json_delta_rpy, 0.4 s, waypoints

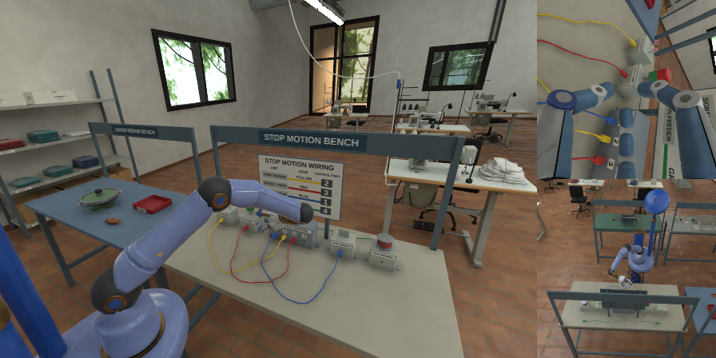R 589 -140 1067, 33 82 -47, 89 -11 44, 31, tips 0 -24 146, 20 12 147, -21 12 147. Base. Camera -186 -558 1604, 83 41 -37, 42 -91 -5

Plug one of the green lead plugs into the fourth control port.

{"arm": {"position": {"x": -0.1, "y": -1.1, "z": -0.1}, "rotation": {"roll": 0.1, "pitch": 0.0, "yaw": 0.0}, "index": {"index_x": 0.1, "index_y": 0.0, "index_z": 0.0}, "middle": {"middle_x": 0.5, "middle_y": 0.4, "middle_z": -0.1}}, "base": {"forward": 24.9, "left": -97.0, "turn_left": 0.0}}
